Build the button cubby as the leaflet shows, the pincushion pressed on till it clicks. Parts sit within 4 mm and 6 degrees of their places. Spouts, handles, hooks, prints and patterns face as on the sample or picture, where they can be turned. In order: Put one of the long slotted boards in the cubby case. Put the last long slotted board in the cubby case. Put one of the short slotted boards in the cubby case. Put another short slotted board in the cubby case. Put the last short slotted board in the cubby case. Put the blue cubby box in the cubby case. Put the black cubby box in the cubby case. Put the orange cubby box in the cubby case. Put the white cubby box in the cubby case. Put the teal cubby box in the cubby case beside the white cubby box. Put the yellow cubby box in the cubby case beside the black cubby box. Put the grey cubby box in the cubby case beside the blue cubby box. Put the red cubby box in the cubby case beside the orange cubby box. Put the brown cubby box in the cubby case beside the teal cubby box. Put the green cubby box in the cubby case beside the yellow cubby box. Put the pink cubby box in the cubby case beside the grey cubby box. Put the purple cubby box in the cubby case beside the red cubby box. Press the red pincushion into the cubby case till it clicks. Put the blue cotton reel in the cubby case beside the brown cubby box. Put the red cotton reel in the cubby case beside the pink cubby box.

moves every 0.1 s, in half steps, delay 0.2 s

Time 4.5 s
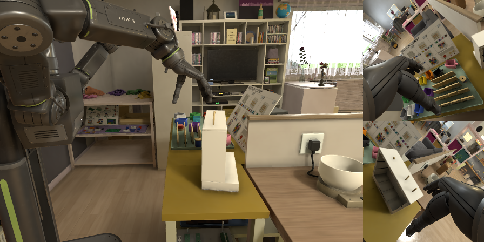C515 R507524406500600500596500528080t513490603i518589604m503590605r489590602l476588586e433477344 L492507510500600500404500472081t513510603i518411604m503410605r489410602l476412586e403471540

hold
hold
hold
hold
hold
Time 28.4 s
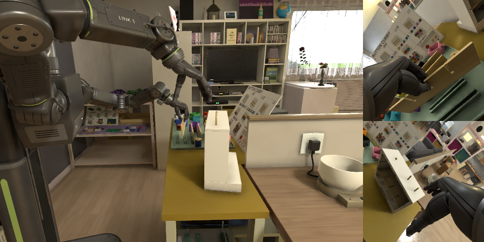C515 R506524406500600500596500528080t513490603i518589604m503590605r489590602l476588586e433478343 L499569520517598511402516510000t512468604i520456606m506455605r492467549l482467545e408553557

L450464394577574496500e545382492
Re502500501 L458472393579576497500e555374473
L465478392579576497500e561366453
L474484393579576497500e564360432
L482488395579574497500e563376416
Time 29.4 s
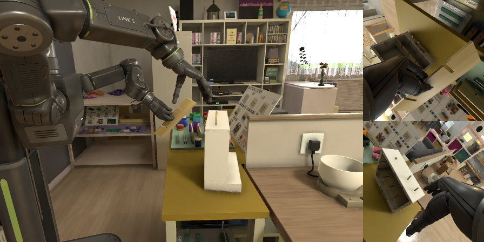C515 R506524406500600500596500528080t513490603i518589604m503590605r489590602l476588586e433478344 L487556476571543555466452581000t512468604i520456606m506455605r492466548l482466544e430504540

L534520395577574496500
L541524399577574496500
L547524407575574495500e526502405
L550522427570568497500e525530436
L551518448563562497500e523550469
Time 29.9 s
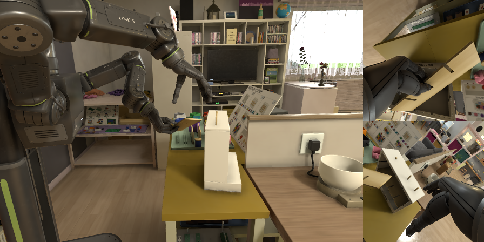C515 R506524406500600500596500528080t513490603i518589604m503590605r489590602l476588586e433478344 L494559452596515524502412547000t512468604i520456606m506455605r492466548l482466544e440497515

L542512473547546498500t500488496i499506498m499506497r500499499l500499499e518552496
L531506489530532498500e512544507
L516502500516516500500e506528510
hold
L499498502501502498500
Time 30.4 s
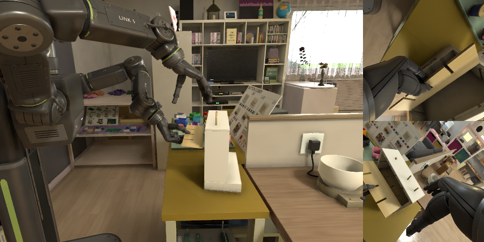C515 R507524406500600500596500528080t513490603i518589604m503590605r489590602l476588586e433477344 L504563439599510487511401501000t512468605i520456606m505455605r492465547l482465543e444504507

hold
hold
L498500504498500499500
L499500502496500495500
L501500503492502494500
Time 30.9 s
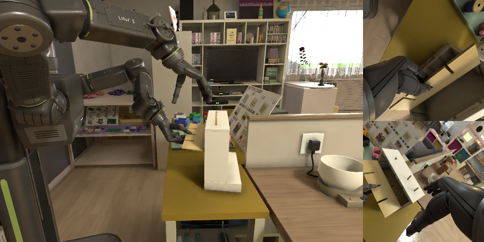C515 R506524406500600500596500528080t513490603i518589604m503590605r489590602l476588586e433478344 L505563439598510484510401498000t512468605i520456606m505455605r492465547l482465543e444506508

L504500502490502490500
L503500504491502491500
L504500502493502492500
L506498501496502495500
L509498500
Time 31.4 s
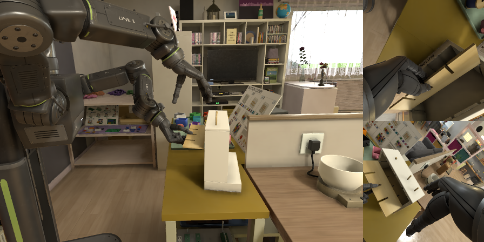C515 R506524406500600500596500528080t513490603i518589604m503590605r489590602l476588586e433478344 L506563439598505483505400503000t512468605i520456606m505455605r492465547l482465543e445508510

L509498500
L510498499
L509498500
L507498499
hold
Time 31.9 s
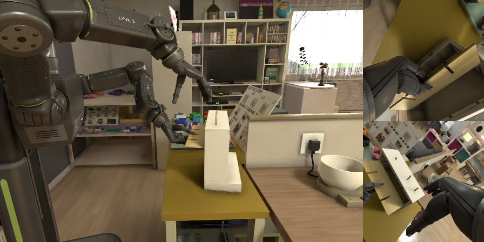C515 R506524406500600500596500528080t513490603i518589604m503590605r489590602l476588586e433478344 L508563439598503482504400505000t512468605i520456606m505455605r492465547l482465543e445509510

hold
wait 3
L498498504
hold
hold
L496496503
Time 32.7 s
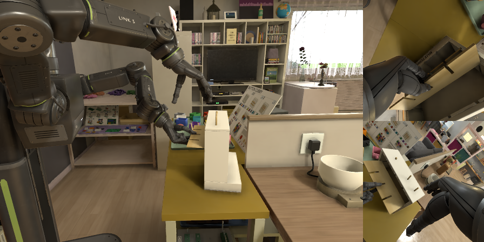C515 R506524406500600500596500528080t513490603i518589604m503590605r489590602l476588586e433478344 L510563439598503482504400505000t512468605i520456606m505455605r492465547l482465543e445510510

hold
hold
hold
L504500500
L512500499500498500500t501489496i498507497m500505497r499499500
L525500495
